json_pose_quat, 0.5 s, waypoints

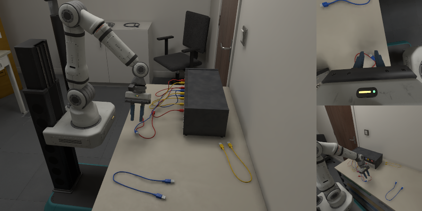R 380 -130 106, -3 -42 -91, -100 7 0, 30. Base. Camera 629 -1067 745, -13 85 -51, 99 15 -1
{"arm": {"position": [0.380, -0.130, 0.106], "rotation": [0.159, 0.667, -0.713, 0.148], "gripper": 0.030}, "base": [0.000, 0.000, 0.000]}

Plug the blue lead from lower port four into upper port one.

{"arm": {"position": [0.366, -0.104, 0.060], "rotation": [0.067, 0.828, -0.547, 0.104]}}
